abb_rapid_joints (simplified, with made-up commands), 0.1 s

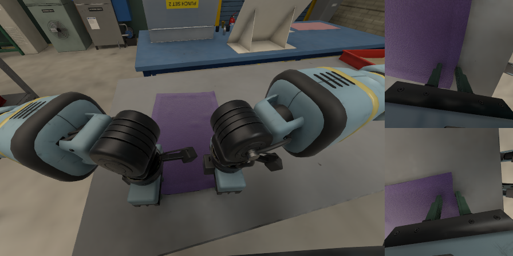R joints 135 28 -99 130 -88 82 10, 370 -80 15, 4 0 -100, -100 -1 -4, 33. L joints 120 28 -85 132 87 -96 14, 357 77 14, 5 0 -100, -100 0 -5, 33. Torso joints 281. Base. Head -3 48. Camera 230 -4 379, 67 -3 -74, -5 -100 0
T_ROB_R: MoveAbsJ [135.3,28.4,-98.8,130.0,-87.9,81.7,10.3], v10, fine, tool0;
T_ROB_R: g_MoveTo 32.8;
T_ROB_L: MoveAbsJ [120.4,28.0,-84.5,132.2,86.5,-95.6,13.6], v10, fine, tool0;
T_ROB_L: g_MoveTo 33.2;
Set_torso [280.6];
Set_base [0.0,0.0,0.0];
Set_head [-3.0,48.1];

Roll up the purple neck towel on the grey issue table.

T_ROB_R: MoveAbsJ [134.8,28.3,-99.2,130.4,-88.2,81.5,10.8], v40, fine, tool0;
T_ROB_R: g_MoveTo 30.6;
T_ROB_L: MoveAbsJ [120.1,28.1,-84.7,132.5,86.6,-95.5,13.8], v30, fine, tool0;
T_ROB_L: g_MoveTo 31.4;
Set_base [-0.1,-0.2,0.0];
